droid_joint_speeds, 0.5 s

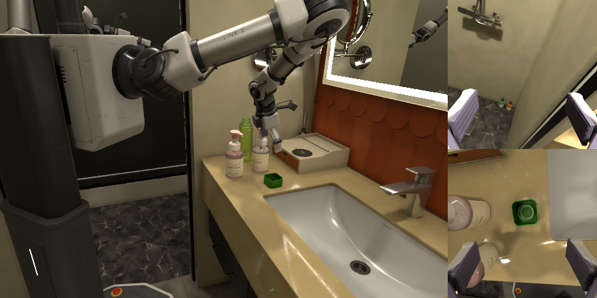R joints 152 62 133 61 46 -62, 434 -435 983, 34 -10 -94, -72 -67 -19, 96. L joints 162 24 121 106 -32 43, 602 216 1287, 74 -59 -33, -55 -81 22, 96. Torso joints 735. Camera -481 -676 1327, 84 39 -37, 42 -91 1

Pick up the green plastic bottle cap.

[-1.08, -1.00, -0.03, -1.34, 0.30, 1.81, 0.06, 0.00, 0.00, 0.00, 0.00, 0.00, 0.00, 0.00, 0.000]
